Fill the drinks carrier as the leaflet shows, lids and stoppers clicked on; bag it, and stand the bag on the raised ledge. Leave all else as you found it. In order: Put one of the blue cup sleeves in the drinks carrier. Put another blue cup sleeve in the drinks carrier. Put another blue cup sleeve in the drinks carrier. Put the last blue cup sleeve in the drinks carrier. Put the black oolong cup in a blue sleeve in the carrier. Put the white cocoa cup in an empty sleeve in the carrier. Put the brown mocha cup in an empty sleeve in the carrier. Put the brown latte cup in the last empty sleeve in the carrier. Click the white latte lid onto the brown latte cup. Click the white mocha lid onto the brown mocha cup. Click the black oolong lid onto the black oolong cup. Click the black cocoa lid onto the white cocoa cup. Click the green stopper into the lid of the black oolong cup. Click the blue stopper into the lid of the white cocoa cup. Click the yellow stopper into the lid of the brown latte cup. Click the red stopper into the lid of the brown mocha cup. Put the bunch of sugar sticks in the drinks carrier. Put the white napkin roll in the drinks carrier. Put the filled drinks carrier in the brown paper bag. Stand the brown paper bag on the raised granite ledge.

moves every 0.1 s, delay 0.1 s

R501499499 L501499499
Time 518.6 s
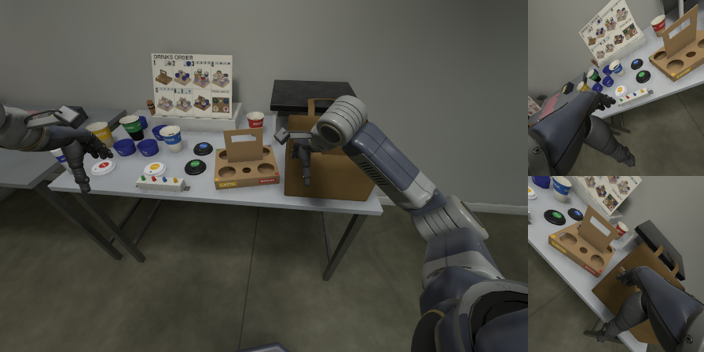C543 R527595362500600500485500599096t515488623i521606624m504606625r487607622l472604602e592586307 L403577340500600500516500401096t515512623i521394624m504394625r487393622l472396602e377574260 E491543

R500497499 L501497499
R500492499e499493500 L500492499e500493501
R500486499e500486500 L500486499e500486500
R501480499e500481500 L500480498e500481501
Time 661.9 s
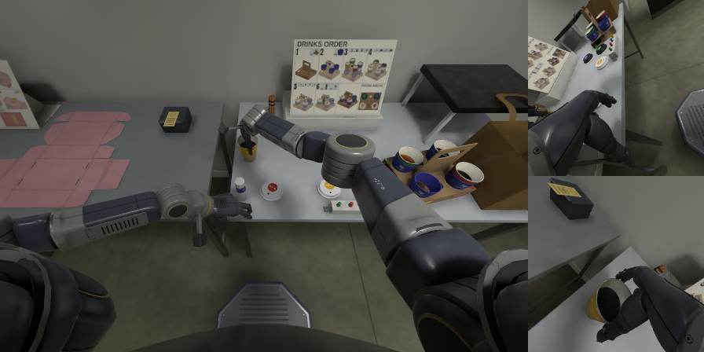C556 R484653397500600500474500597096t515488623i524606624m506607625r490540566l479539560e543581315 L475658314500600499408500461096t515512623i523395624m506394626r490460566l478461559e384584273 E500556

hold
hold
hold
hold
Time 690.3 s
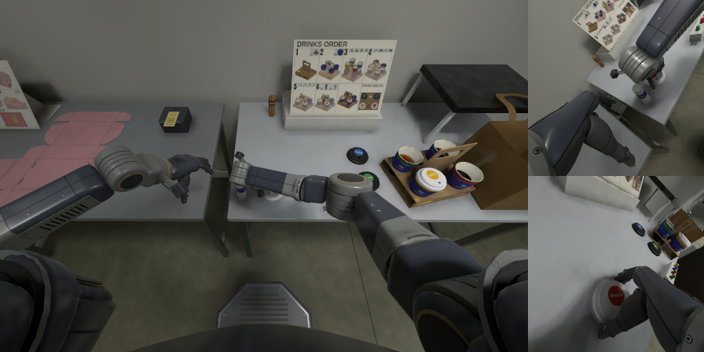C556 R509676354501600501590499543094t515492624i524601625m506601625r490540566l479539560e548601306 L451628331500600500451500413096t515512623i523395624m506394626r490460566l478461559e376576259 E500556

Rt501512502i499494501m500492501r500500497l501500497
Rt501512502m500491501r500500497
Ri500494501r500500497l501500497
Rt500511502r500500497
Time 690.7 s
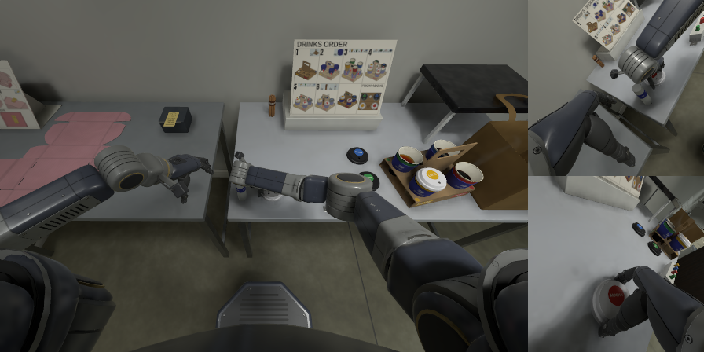C556 R509676354501600501590499543091t515495625i524600626m506601625r490540563l479539557e548601306 L451628331500600500451500413096t515512623i523395624m506394626r490460566l478461559e377576259 E500556

R500500498r500500497l500500498
R500490498r500500497l500500498e506495503
R502477498500499501500t500509502m500493501l500500498e512492506
R507469498500495501500r499501498l500501498e521491507
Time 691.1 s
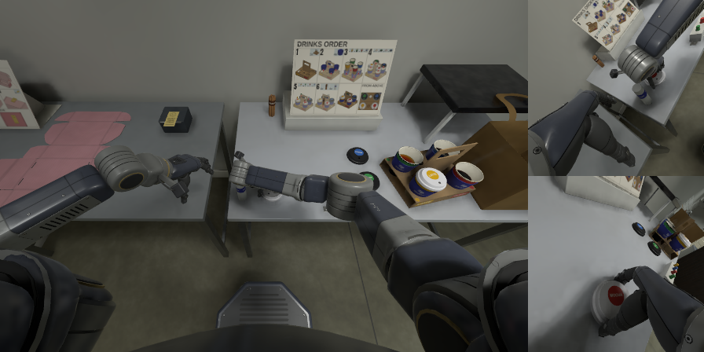C556 R508674354500600501590499543089t515495625i524599626m506599625r491540560l479539555e549600306 L451628331500600500451500413096t515512623i523395624m506394626r490460566l478461559e377576259 E500556

R512467498500490501500t500511502l500501498
R516471497500486500500
R518475497500483500500r500501498l500501499
R519478496500482500500
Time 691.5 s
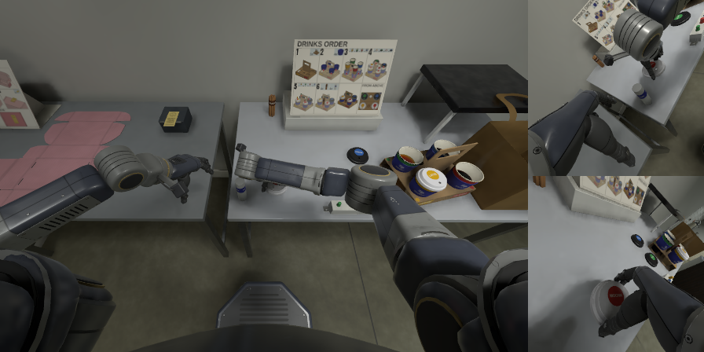C556 R513660353499600501583500556089t515495625i524598626m506599626r490541558l479540552e562596308 L451628331500600500451500413096t515512623i523395624m506394626r490460566l478461559e377576259 E500556

R519478496500483500500e536487498
R519477496500483500500r500502499l500501499
R519477496500482500500
R519478496500482500500
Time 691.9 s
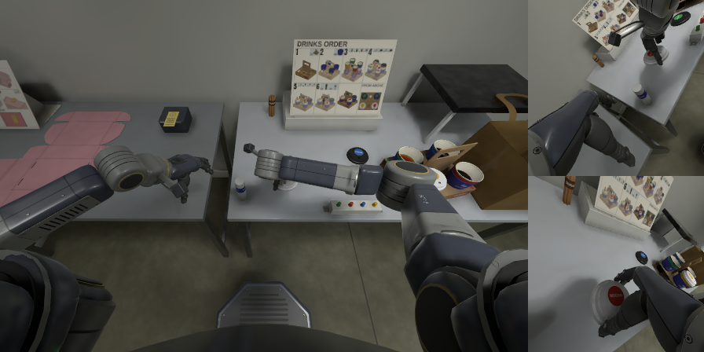C556 R521650352499600501565500576089t515495625i524598626m506599626r490542556l478541551e578591306 L451628331500600500451500413096t515512623i523395624m506394626r490460566l478461559e376576259 E500556

R518477497500483500500
R518477497500483500500e532481489
R519477496500483500500e533479487
R519478496500483500500e532480484
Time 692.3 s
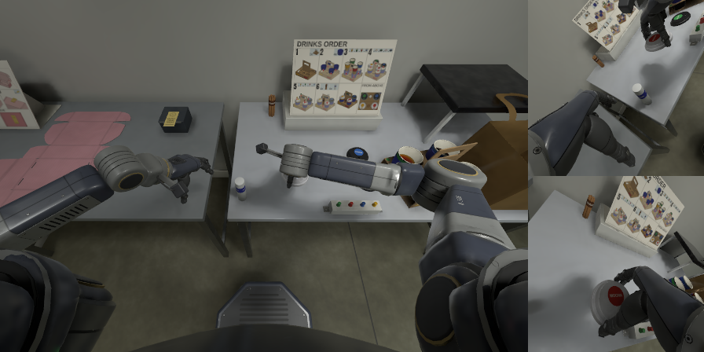C556 R528640351499600501542499591089t515495625i524598626m506599626r490543556l478542551e593585302 L451628331500600500451500413096t515512623i523395624m506394626r490460566l478461559e376576259 E500556

R518477497500482501500
R518477497500482501500
R519477496500483500500
R518477496500483500500
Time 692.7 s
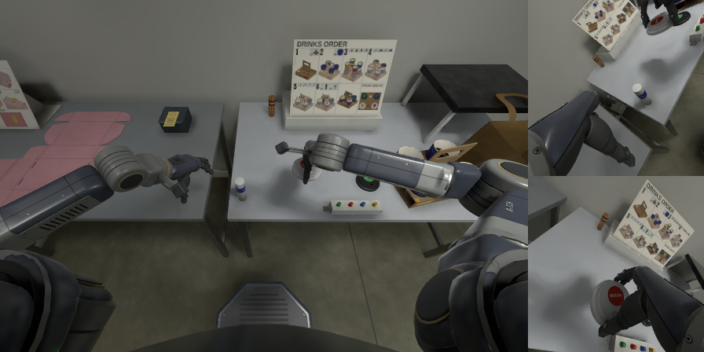C556 R537630350498600501515499599089t515495625i524598626m506599626r490543556l478542551e607576293 L451628331500600500451500413096t515512623i523395624m506394626r490460566l478461559e376576259 E500556

R518477497500483501500e523478475
R518477497500482501500e521477474
R517478497501483500500e518479475
R511486498501490500500e509490485
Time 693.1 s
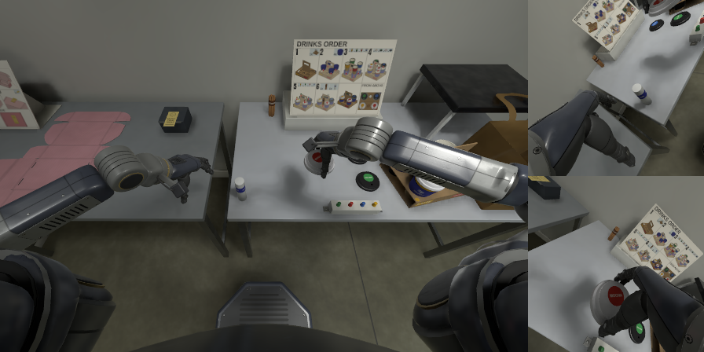C556 R545620348498600500488499599089t515495625i524598626m506599626r490543556l478542551e617566282 L451628331500600500451500413096t515512623i523395624m506394626r490460566l478461559e376576259 E500556

Re502498496
hold
hold
hold
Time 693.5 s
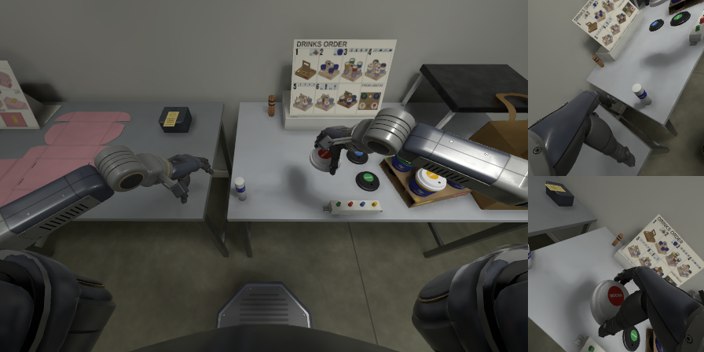C556 R547617348498600501479499598089t515495625i524598626m506599626r490543556l478542551e620563278 L451628331500600500451500413096t515512623i523395624m506394626r490460566l478461559e376576259 E500556

hold
R501500498
R502501498
hold
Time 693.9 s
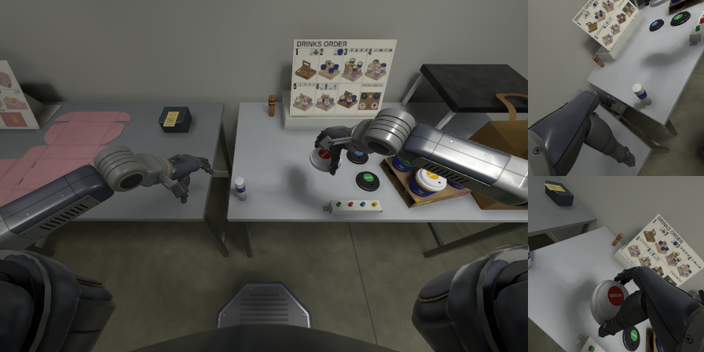C556 R547617348498600501480499598089t515495625i524598626m506599626r490543556l478542551e620563277 L451628331500600500451500413096t515512623i523395624m506394626r490460566l478461559e376576259 E500556

hold
hold
R500499498 B501499499
B506494494
B512487487
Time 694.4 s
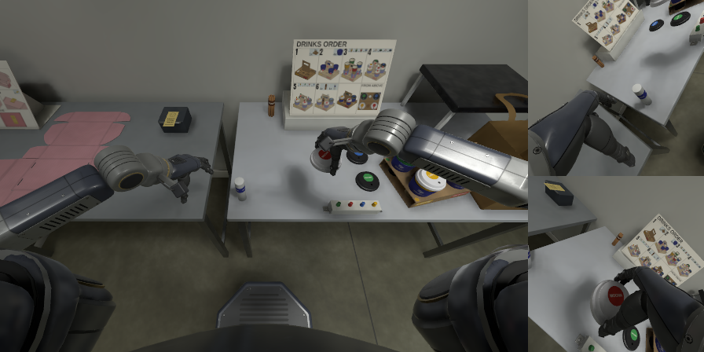C556 R548617348498600501480499598089t515495625i524598626m506599626r490543556l478542551e620564277 L451628331500600500451500413096t515512623i523395624m506394626r490460566l478461559e376576259 E500556

B519480480
B525474473
B531468467
B536463462
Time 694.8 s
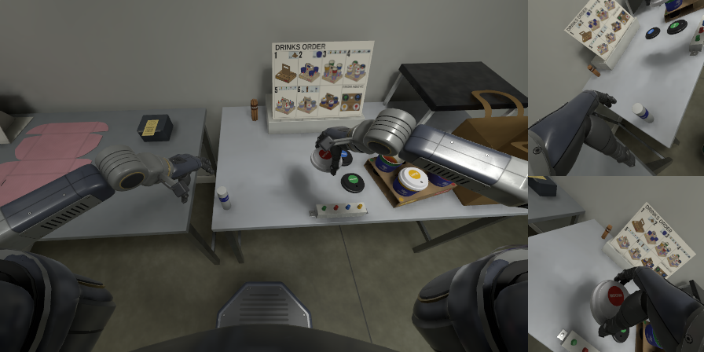C556 R548617348498600501480499598089t515495625i524598626m506599626r490543556l478542551e619564277 L451628332500600500451500413096t515512623i523395624m506394626r490460566l478461559e375576257 E500556

B539458457
B541455454
B544453452
B545451450
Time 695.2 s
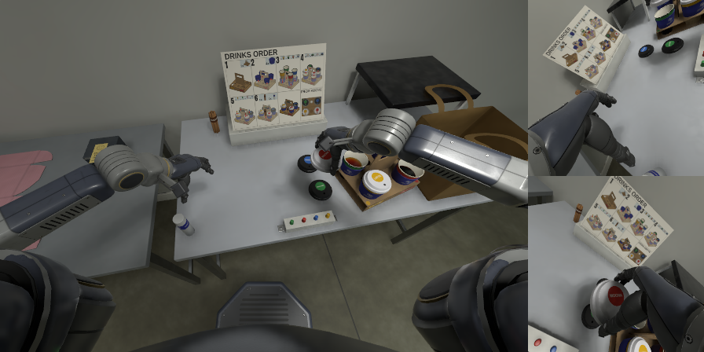C556 R548617348498600501480499598089t515495625i524598626m506599626r490543556l478542551e617564277 L451628331500600500451500413096t515512623i523395624m506394626r490460566l478461559e374576254 E500556

B545451450
B545452451
B543454453
R500499498 B540456456
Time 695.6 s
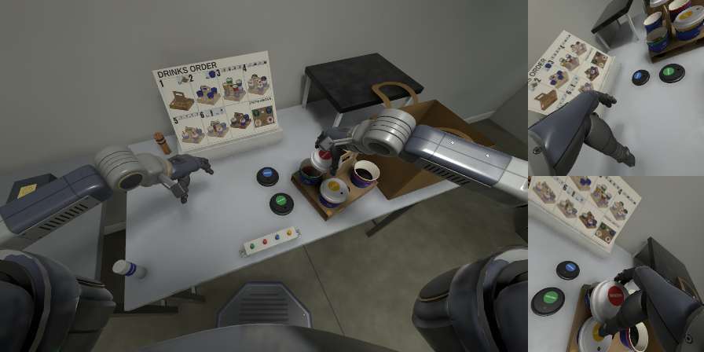C556 R548617348498600501480499598089t515495625i524598626m506599626r490543556l478542551e617564276 L451628331500600500451500413096t515512623i523395624m506394626r490460566l478461559e373576254 E500556

Rt499511502i499495501m501494500 B536461460
B532466465
B528471470
B522477476
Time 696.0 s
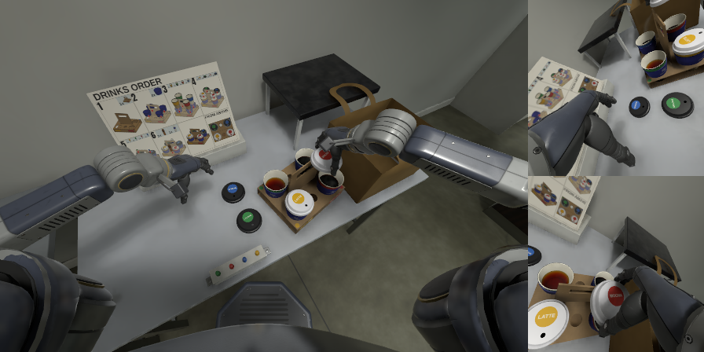C556 R547617347498600501480499598089t514495625i524598626m506599626r490543556l478542551e617564276 L450628331500600500451500413096t515512623i523395624m506394626r490460566l478461559e373576255 E500556

B515484483
B509491491
Rt501511502i499495501
hold
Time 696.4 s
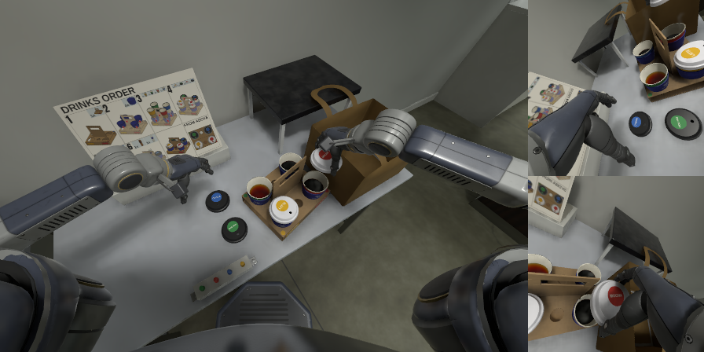C556 R547617347497600501480499598089t514495625i524598626m506599626r490543556l478542551e619564276 L450628331500600500451500413096t515512623i523395624m506394626r490460566l478461559e375576258 E500556

hold
hold
hold
hold
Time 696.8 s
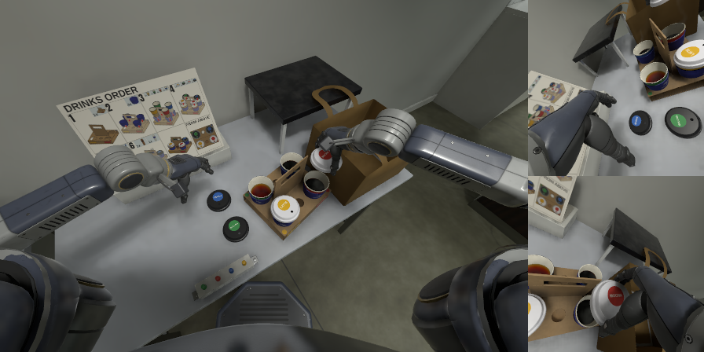C556 R548617348498600501480498598089t514495625i524598626m506599626r490543556l478542551e621564277 L451628331500600500451500413096t515512623i523395624m506394626r490460566l478461559e377576259 E500556

hold
hold
hold
hold
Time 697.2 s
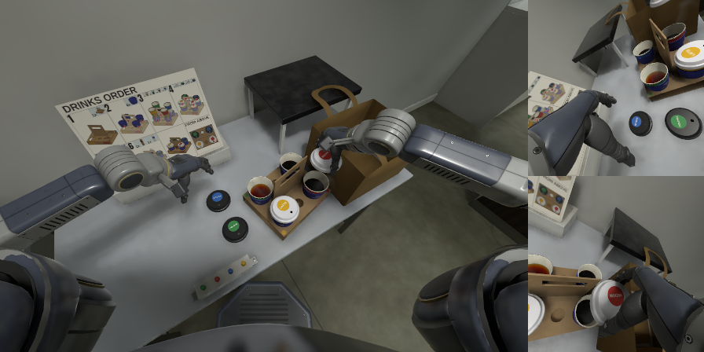C556 R548617348498600501480499598089t514495625i524598626m506599626r490543556l478542551e620564277 L451628331500600500451500413096t515512623i523395624m506394626r490460566l478461559e376576259 E500556

R499518499
R498536499500500499500t502511502m500495500
R498540499e494524502
R498536499e495519501
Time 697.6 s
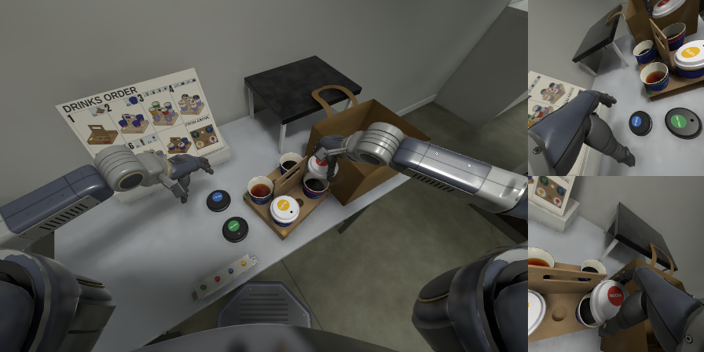C556 R547627348499600501480499598089t515495625i524598626m506599626r490543556l478542551e619569277 L451628331500600500451500413096t515512623i523395624m506394626r490460566l478461559e376576259 E500556

R498532498
R499526498
R500514498t499511502i499494501
hold
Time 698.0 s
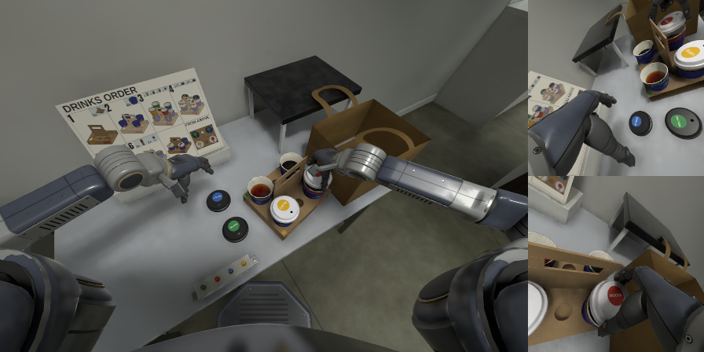C556 R547641348499600501480499598089t516495625i524598626m506599625r490543556l478542551e617577277 L451628331500600500451500413096t515512623i523395624m506394626r490460566l478461559e376576259 E500556

hold
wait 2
R500499500
hold
R500499500
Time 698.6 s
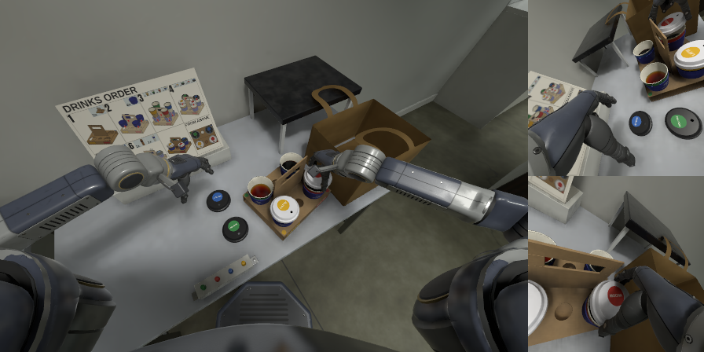C556 R547641348499600501480499598089t515495625i524598626m506599625r490543556l478542551e617578276 L451628331500600500451500413096t515512623i523395624m506394626r490460566l478461559e376576259 E500556

hold
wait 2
R503506496505500503500
R505513494508500506500
R504511495506500505500
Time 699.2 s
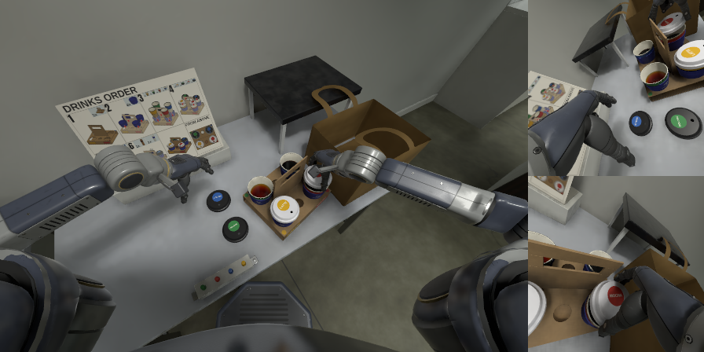C556 R547642348497600504480496598089t515495625i524598626m506599625r490543556l478542551e618580274 L451628331500600500451500413096t515512623i523395624m506394626r490460566l478461559e376576259 E500556

R502507498
R501505499
R499504500
R498502502
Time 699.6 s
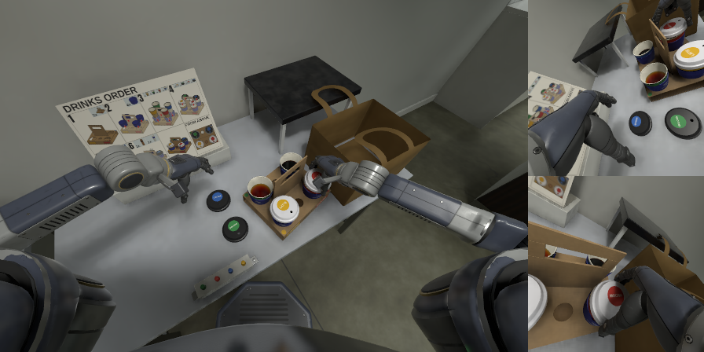C556 R548646347493599509480490597089t515495625i524598626m506599625r490543556l478542551e618585268 L450628331500600500451500413096t515512623i523395624m506394626r490460566l478461559e376576259 E500556

R496500503
R497500502498501498500e497496513
R499501501497501497500
R500503500496500496500
